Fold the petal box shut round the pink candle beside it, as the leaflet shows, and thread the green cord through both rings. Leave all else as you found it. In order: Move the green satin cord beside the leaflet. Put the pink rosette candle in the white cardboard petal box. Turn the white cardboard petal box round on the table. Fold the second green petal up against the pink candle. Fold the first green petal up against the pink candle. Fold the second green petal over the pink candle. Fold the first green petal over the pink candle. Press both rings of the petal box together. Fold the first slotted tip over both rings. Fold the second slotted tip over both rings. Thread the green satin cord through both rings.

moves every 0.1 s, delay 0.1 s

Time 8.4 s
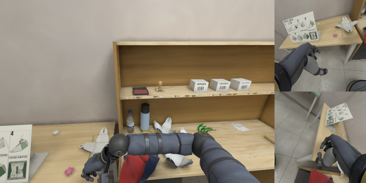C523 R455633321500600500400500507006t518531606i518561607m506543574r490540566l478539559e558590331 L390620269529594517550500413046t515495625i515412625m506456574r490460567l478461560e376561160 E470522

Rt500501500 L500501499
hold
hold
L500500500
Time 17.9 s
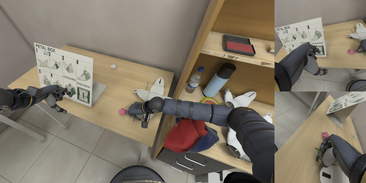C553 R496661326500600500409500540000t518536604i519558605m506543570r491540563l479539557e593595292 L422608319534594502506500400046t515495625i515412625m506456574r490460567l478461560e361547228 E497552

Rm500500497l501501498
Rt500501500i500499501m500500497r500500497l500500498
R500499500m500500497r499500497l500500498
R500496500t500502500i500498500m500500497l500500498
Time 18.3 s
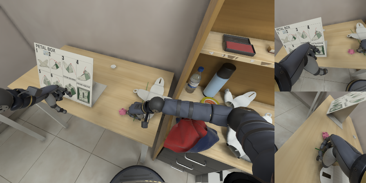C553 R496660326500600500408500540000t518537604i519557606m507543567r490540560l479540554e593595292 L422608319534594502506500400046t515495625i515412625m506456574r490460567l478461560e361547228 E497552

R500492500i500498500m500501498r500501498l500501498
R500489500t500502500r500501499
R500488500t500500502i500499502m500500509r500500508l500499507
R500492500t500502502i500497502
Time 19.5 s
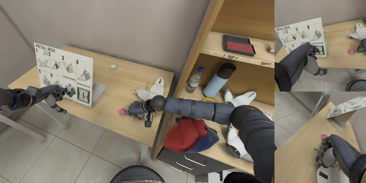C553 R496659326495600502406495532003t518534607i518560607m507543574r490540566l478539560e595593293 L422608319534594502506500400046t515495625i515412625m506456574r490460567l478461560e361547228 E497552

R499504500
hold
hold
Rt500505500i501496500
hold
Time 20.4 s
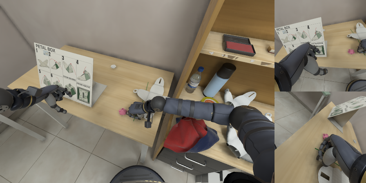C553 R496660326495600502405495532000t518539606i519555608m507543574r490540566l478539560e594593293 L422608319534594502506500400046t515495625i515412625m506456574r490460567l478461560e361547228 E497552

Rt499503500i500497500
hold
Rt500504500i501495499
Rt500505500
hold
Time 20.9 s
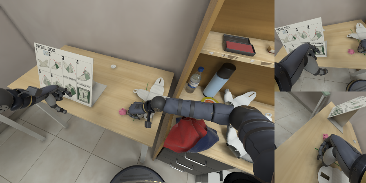C553 R496660326495600502405495532000t518540608i519552609m507543574r490540566l478539560e594593293 L422608319534594502506500400046t515495625i515412625m506456574r490460567l478461560e361547228 E497552

Rt500502498i500497498
Rt501505496i501494496m500500498r500500498l501500498
Rt501507495i502492495m500500497r500500497
Rt501508495i502492495m500500497l501500497
Rm500500497r500500497l501500497
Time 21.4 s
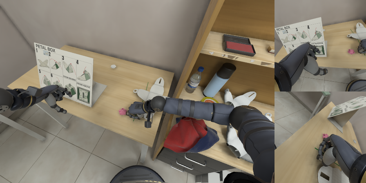C553 R496660326495600502405495532000t520540607i524551608m507544571r490540564l479539558e594593293 L422608319534594502506500400046t515495625i515412625m506456574r490460567l478461560e361547228 E497552

Ri496494496m500500497r500500497
Rm500500497r500500497l500500498
R500500500t499508496m500500497r500500497l500500498
R500497500t501507496m500500497l500500498
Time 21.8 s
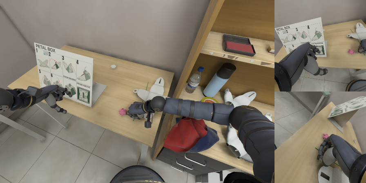C553 R496660326495600502405495532000t517540607i519551609m507544568r490540560l479539555e594593293 L422608319534594502506500400046t515495625i515412625m506456574r490460567l478461560e361547228 E497552

R500494500i501494496m500500497r500501497l500501498
R500491500m500500497l500501498
R500490500t501506497l500501498
R501488500m500501498r499501499
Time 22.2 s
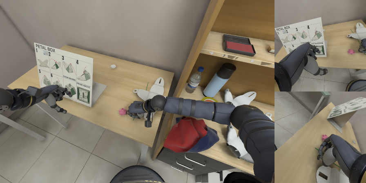C553 R496657326495600502405495532000t517540607i519551609m507544564r490541558l479540552e595592293 L422608319534594502506500400046t515495625i515412625m506456574r490460567l478461560e361547228 E497552

R500488500l500501499
R500493500m500501500r499502499
hold
Ri501495497r500501500
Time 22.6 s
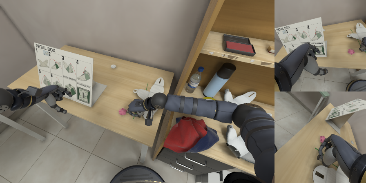C553 R496654326495600502405495532000t517540607i519552609m507545564r490543557l478541551e596591294 L422608319534594502506500400046t515495625i515412625m506456574r490460567l478461560e361547228 E497552

hold
R496498502500502500500
R486492508500506500500
R476487514500511500500
R470489518500514500500
R468495520500515500500
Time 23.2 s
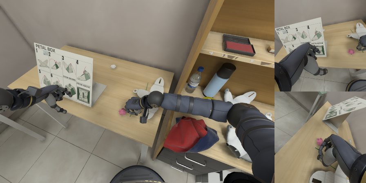C553 R489650330495600502410495542000t517540607i519552609m507545564r490543557l478541551e587594296 L422608319534594502506500400046t515495625i515412625m506456574r490460567l478461560e361547228 E497552

R469499521500515500500
R470500522500515500500l500500501
R471502524501515500500
R472504525501515500500
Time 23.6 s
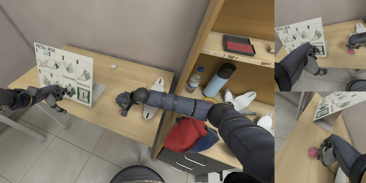C553 R476649339496600502421495561000t517540607i519552609m507545564r490543557l478541552e571599298 L422608319534594502506500400046t515495625i515412625m506456574r490460567l478461560e361547228 E497552

R474505526501515500500m500500501e462503504
R475507526501515500500l501500500e461500504
R476509527501515500500
R477510527500514500500
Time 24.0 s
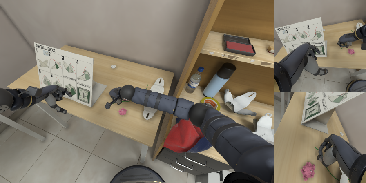C553 R465652350497600504436495577000t517540607i519552609m507545564r490543557l478541552e554599300 L422608319534594502506500400046t515495625i515412625m506456574r490460567l478461560e361547228 E497552

R480511525500513500500e461493502
R483511522501511500500e466487505
R488512516501508500500e474487505
R492510511501505500500t501505497e481490503
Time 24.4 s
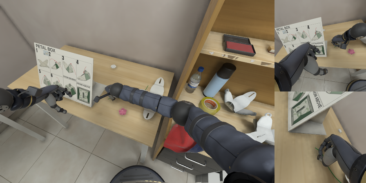C553 R457657360498600504451496587000t517540607i519552609m507545564r490543557l478541552e540595301 L422608319534594502506500400046t515495625i515412625m506456574r490460567l478461560e361548228 E497552

R497506505501503500500t501501498i500500498m500500502r500500502l501500501e491495501
Rt501495499i499506499m499499507r500498506l501498505
Rt501492500i499510499m500499505r500499504l500499504
Ri499509500r500498506
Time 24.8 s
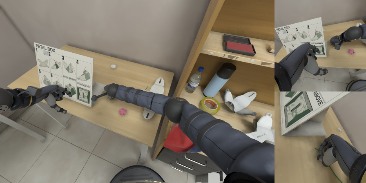C553 R455659362498600505454495589000t517538606i519555608m506544568r490541561l479540555e537594301 L422608319534594502506500400046t515495625i515412625m506456574r490460567l478461560e361547228 E497552

Rt500495500m500500502r500499504l500500502
hold
Rm500499503r500500502l500500502
Rm500500502
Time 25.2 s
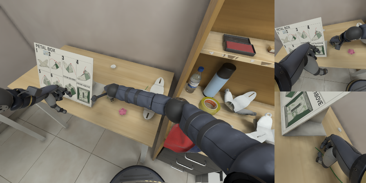C553 R455659362498600505454495589005t517532606i518562608m507543573r490540566l478540558e537594301 L422608319534594502506500400046t515495625i515412625m506456574r490460567l478461560e361547228 E497552

Rm500500502l500500501
Rm500501502
hold
Rl501499501
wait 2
R500494500t500494502i499506500
R500486500t499487501i498514500e505491507
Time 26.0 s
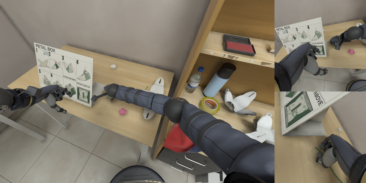C553 R455658362498600505454495589007t517531606i518563608m507544574r490540566l479539560e538594302 L422608319534594502506500400046t515495625i515412625m506456574r490460567l478461560e361547228 E497552

R501475500t497483506i497522509e510484513
R503468498t496481511i498518511e514480516
R509469490499501500500t497487510i499511509e521485513
R516474481498502500500
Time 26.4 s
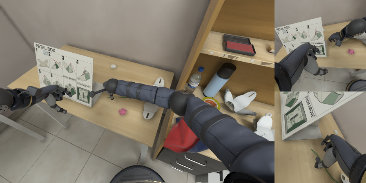C553 R457647360498600505455495589039t514510617i515585618m507544574r490540566l479539560e544587307 L422608319534594502506500400046t515495625i515412625m506456574r490460567l478461560e361547228 E497552

R521482475498502499500t501497501i500501501
R523487473498502499500t501499500
R524490472498502499500
R523491472498503499500
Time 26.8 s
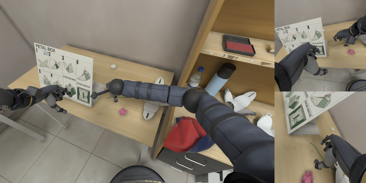C553 R466640349499600503458497591043t515507618i515586619m507544574r490540566l479539560e556588308 L422608319534594502506500400046t515495625i515412625m506456574r490460567l478461560e361547228 E497552

R522495473498502499500e523501498
R520500475498502499500
R517506479
R513512482
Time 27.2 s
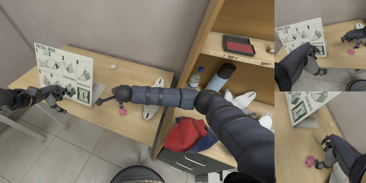C553 R474640339500600501460499592043t515507618i515586619m507544574r490540566l479539560e565590306 L422608319534594502506500400046t515495625i515412625m506456574r490460567l478461560e361548228 E497552

R510516485
R508516487
R505510493
hold
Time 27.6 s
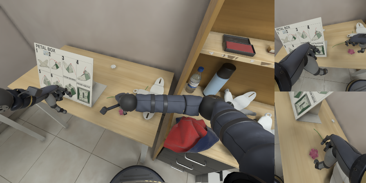C553 R478646334500600500460500592043t515507618i515586619m507544574r490540566l479539560e569593303 L422608319534594502506500400046t515495625i515412625m506456574r490460567l478461560e361547228 E497552

R500500500
hold
R500502500t500501500i500499500
R500513501t500501499i500499499
R500523501
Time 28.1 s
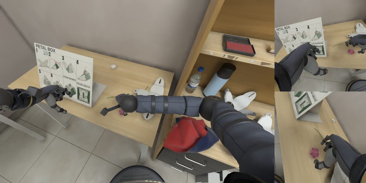C553 R478648334500600500460500592041t515508618i515586619m507544574r490540566l479539560e569594303 L422608319534594502506500400046t515495625i515412625m506456574r490460567l478461560e361548228 E497552

R500526500e497507496
R500522500t500502496i500496494
R500513500500500500500t500505492i500495492
R500506499t501505493
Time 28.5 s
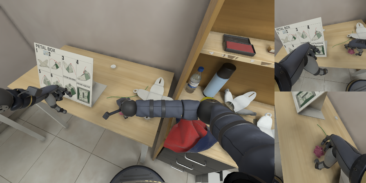C553 R478657334500600500460500592037t515511614i515581613m507544574r490540566l479539560e568596301 L422608319534594502506500400046t515495625i515412625m506456574r490460567l478461560e361547228 E497552

R500503499t501505493i501496494
R500504500t501504496i501496497
R500504500t501504497i501496498
R500504500t501504499i501496499
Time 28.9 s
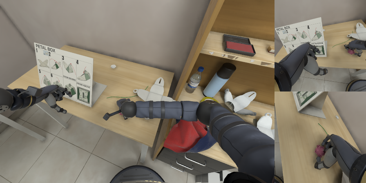C553 R478658334500600500460500592028t516517607i516577608m507544574r490540566l479539560e568597301 L422608319534594502506500400046t515495625i515412625m506456574r490460567l478461560e361547228 E497552

R501503500t501505500i501495500
R501503500t500501500i500498500
Rt500504499i500496499m500500498r500500498l500500499
R501502500m500500497r500500497l500500497
R501499500
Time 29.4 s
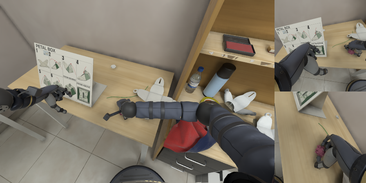C553 R478659334500600500460500592027t516518606i516576608m507544574r490540566l479539559e568597301 L422608319534594502506500400046t515495625i515412625m506456574r490460567l478461560e361547228 E497552

R501494500m500500497r500500497
R500488501i501495499m500500497r500500497l501501498
R500485500
R500490499t500505499i501494498m500500497r500500497l501501498
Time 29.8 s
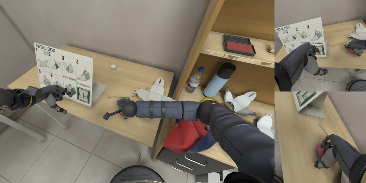C553 R478656334500600500460500592026t516518607i516576608m507544570r490540562l479540556e568596301 L422608319534594502506500400046t515495625i515412625m506456574r490460567l478461560e361547228 E497552

hold
Rm500500497r500500497l500500498
hold
R502497501m500500497r500501498l500500498
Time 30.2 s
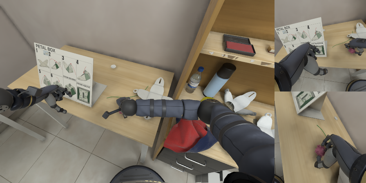C553 R478654334500600500460500592026t516518607i516576608m507544567r490540559l479540554e568596301 L422608319534594502506500400046t515495625i515412625m506456574r490460567l478461560e361547228 E497552

R511485506
R522473512
R534478518500499500500m500501498r500501498l500501499e532480505
R541490520500498500500
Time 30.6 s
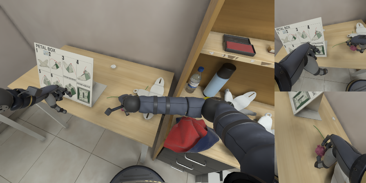C553 R484647337500600500460500592026t516518607i516576608m507544564r490541558l479540552e577591303 L422608319534594502506500400046t515495625i515412625m506456574r490460567l478461560e361547228 E497552

R545498522500498500500
R545499522499498500500r499501499l500501499
R545499522499497500500
R544500522e531483492
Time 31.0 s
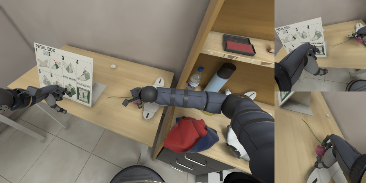C553 R503645346500600500457500590027t516518607i516576608m507545563r490542556l478542551e592585300 L422608319534594502506500400046t515495625i515412625m506456574r490460567l478461560e361547228 E497552

R543502522500498500500
R540505521
R534513517500499500500
R526519513
